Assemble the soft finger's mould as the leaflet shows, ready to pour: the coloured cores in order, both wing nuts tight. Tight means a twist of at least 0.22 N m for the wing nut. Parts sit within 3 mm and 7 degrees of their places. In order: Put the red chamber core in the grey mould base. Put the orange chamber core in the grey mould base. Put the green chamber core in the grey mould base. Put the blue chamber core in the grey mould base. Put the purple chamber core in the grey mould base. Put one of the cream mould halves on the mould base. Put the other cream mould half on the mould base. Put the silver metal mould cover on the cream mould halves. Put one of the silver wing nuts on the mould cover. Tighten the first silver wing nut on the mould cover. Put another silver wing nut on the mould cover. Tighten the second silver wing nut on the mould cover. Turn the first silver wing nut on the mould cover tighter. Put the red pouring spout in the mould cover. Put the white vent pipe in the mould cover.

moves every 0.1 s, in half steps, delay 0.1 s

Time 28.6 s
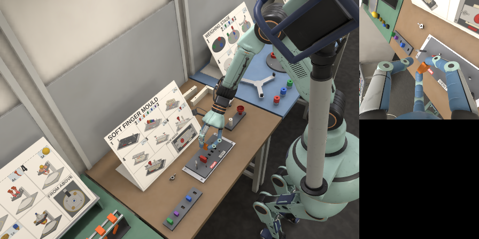C547 R496759447457572445545570556030t500478647i520511647m480512647e558633467

R500560503
R501542502i495499499
R500528500m505499499
R500514500
hold
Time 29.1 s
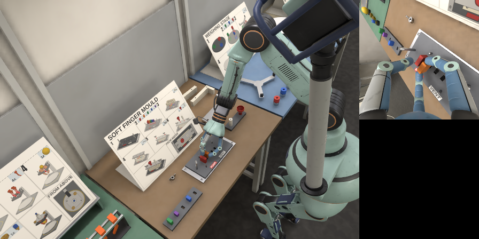C547 R496772448457572445545570556030t500478647i520511647m480512647e548643472

R502502499i495499498m505499498
hold
R500500500
Ri495500498
hold
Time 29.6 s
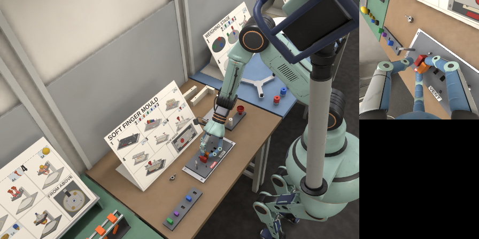C547 R496772448457572445545569556030t500478647i520511647m480511647e547644472

Rm505499498
R500500500498500501500
R501502502497500503500
R501506502496500501500
R501508502
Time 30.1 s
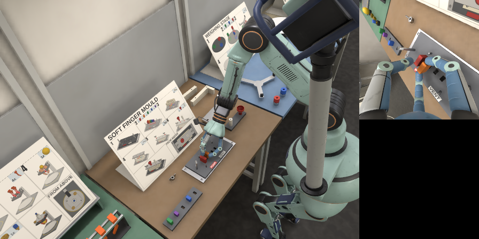C547 R496772448456571444544571555030t500478647i520511647m480511646e547644473

R500508500
R500508500
R500506500
hold
hold
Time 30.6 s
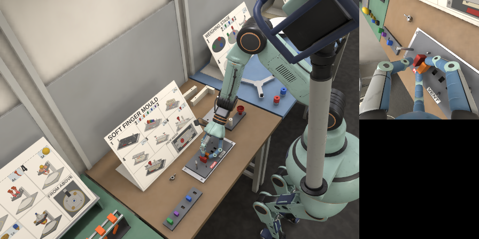C547 R496774448456570444545571554030t500478647i520511647m480511646e546646474

Ri494500498m505499498
hold
R500502500
R500504500
R500504500t500494500i500503499m500503499
Ri501503499m499503499
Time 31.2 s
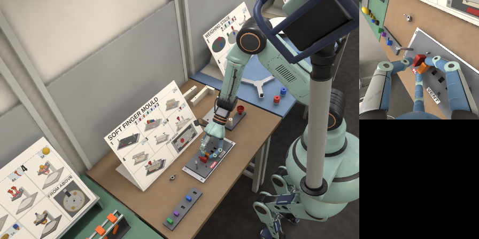C547 R496775448456570444544571554030t500478647i520511646m480511646e545647474

Ri501503499m499503499
Ri501502500m499502500
Ri502502500m498501500
Ri502500501m498500501
Ri503500501m498499501
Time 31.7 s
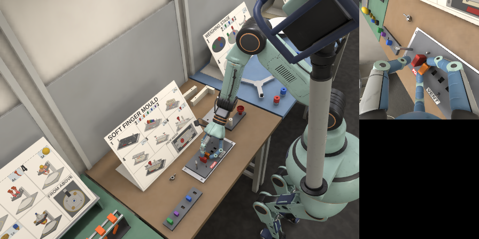C547 R496775448456570444545571554039t500472647i522515646m478515646e545647474

Ri502499501
hold
hold
R500474500t500501500i499499500
R497446497
R491428484
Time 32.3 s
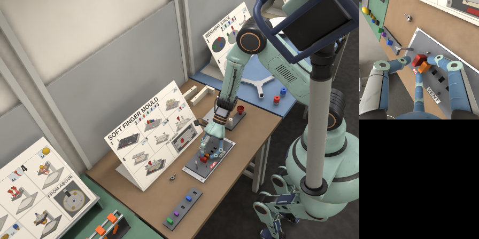C547 R496773448456570444545571554041t500472647i525514647m476514647e547645474

R483422464
R468440440
R456464422m501500500
R449484412
R450494409500500500500
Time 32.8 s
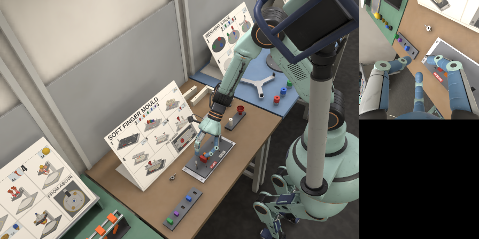C547 R489756436456571444545571555039t500473647i524514647m476514647e554634462

R450500409
R450500409501500502500
R450500409
R448500408
R450500409
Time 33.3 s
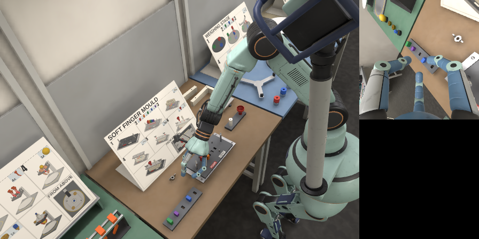C547 R475755410457571445545570556039t500473647i524514647m477514647e548636450

R450500409500500500500
R451502411
R449508412
R454524421501502502500
R462544433
